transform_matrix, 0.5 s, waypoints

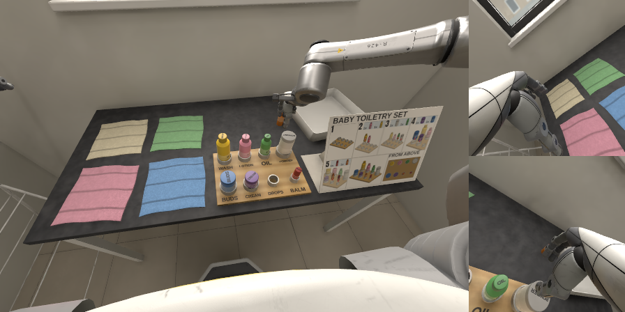R 624 -273 188, -1 -1 -100, 98 -19 0, 51, tips 13 17 134, 26 84 135, 7 84 135, -11 43 71. L 498 455 427, 0 0 -100, -100 0 0, 104, tips 9 10 133, 25 -112 135, 7 -113 135, -11 -113 131. Base. Head -8 52. Camera 129 -9 632, 61 -9 -79, -14 -99 0
right matrix: 0.190 0.982 -0.006 0.624 0.982 -0.190 -0.006 -0.273 -0.007 -0.005 -1.000 0.188; gripper: 0.051; thumb: 0.013 0.017 0.134; index: 0.026 0.084 0.135; middle: 0.007 0.084 0.135; ring: -0.011 0.043 0.071
left matrix: 0.000 -1.000 -0.002 0.498 -1.000 0.000 -0.001 0.455 0.001 0.002 -1.000 0.427; gripper: 0.104; thumb: 0.009 0.010 0.133; index: 0.025 -0.112 0.135; middle: 0.007 -0.113 0.135; ring: -0.011 -0.113 0.131
base: 0.000 0.000 0.000
head: -0.138 0.908

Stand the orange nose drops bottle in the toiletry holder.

right matrix: 0.194 0.981 0.002 0.706 0.981 -0.194 -0.007 -0.289 -0.006 0.003 -1.000 0.175; gripper: 0.053; index: 0.026 0.085 0.135; middle: 0.007 0.086 0.135
left matrix: 0.000 -1.000 -0.001 0.497 -1.000 0.000 -0.001 0.456 0.001 0.001 -1.000 0.427
